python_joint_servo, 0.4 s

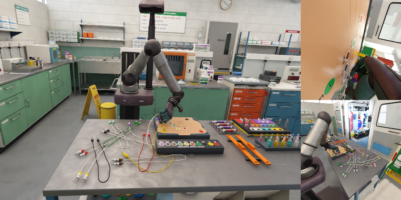R joints -30 50 37 115 95 -89 -92, 372 186 52, 10 -83 -55, 98 18 -10, 0, tips 18 36 106, 19 58 109, 7 45 63, -10 43 56, -22 42 51. Torso joints 699. Base. Camera 1384 43 506, -95 9 -30, 7 100 5
arm.servo_j([-0.530, 0.873, 0.644, 1.999, 1.666, -1.560, -1.610])
arm.gripper.move(0.000)
arm.move_thumb(0.018, 0.036, 0.106)
arm.move_index(0.019, 0.058, 0.109)
arm.move_middle(0.007, 0.045, 0.063)
arm.move_ring(-0.010, 0.043, 0.056)
arm.move_little(-0.022, 0.042, 0.051)
torso.move(0.699)
base.move(0.000, 0.000, 0.000)

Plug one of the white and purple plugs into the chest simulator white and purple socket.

arm.servo_j([-0.529, 0.829, 0.673, 1.983, 1.701, -1.574, -1.653])
arm.gripper.move(0.006)
arm.move_thumb(0.017, 0.032, 0.106)
arm.move_index(0.018, 0.062, 0.109)
arm.move_middle(0.007, 0.046, 0.062)
arm.move_ring(-0.010, 0.043, 0.055)
